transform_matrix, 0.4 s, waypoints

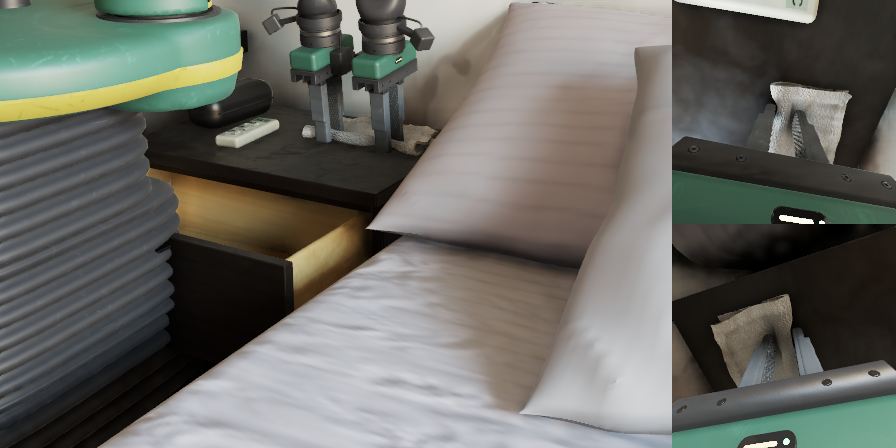R 510 -253 174, 13 -1 -99, -99 9 -13, 25. L 515 -144 174, 13 -1 -99, 99 -8 13, 25. Base. Camera -712 -856 570, 81 46 -37, 49 -87 -1
right matrix: -0.092 -0.988 0.125 0.510 -0.996 0.091 -0.012 -0.253 0.000 -0.126 -0.992 0.174; gripper: 0.025
left matrix: 0.081 0.989 0.125 0.515 0.997 -0.080 -0.012 -0.144 -0.002 0.126 -0.992 0.174; gripper: 0.025
base: 0.000 0.000 0.000

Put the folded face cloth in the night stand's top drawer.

right matrix: -0.083 -0.990 0.115 0.520 -0.997 0.082 -0.007 -0.254 -0.002 -0.115 -0.993 0.172; gripper: 0.015
left matrix: 0.081 0.990 0.113 0.525 0.997 -0.080 -0.008 -0.145 0.001 0.113 -0.994 0.172; gripper: 0.015
